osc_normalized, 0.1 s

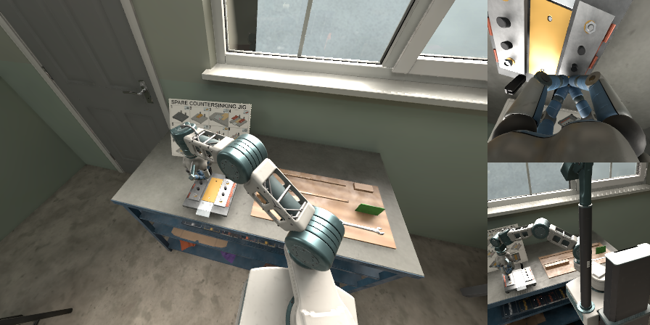R 474 489 68, 11 -4 -99, 46 89 1, 6, tips 0 -13 158, 13 0 158, 0 13 158, -13 0 158. Base. Camera 16 182 728, 65 16 -74, 24 -97 0

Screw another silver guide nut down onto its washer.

[0.002, 0.001, -0.001, -0.040, 0.017, 0.321, 0.94, 0.000, 0.000, 0.000, 0.000, 0.000, 0.000, 0.000, 0.000, 0.000, 0.000, 0.000, 0.000, 0.000, 0.000, 0.000]
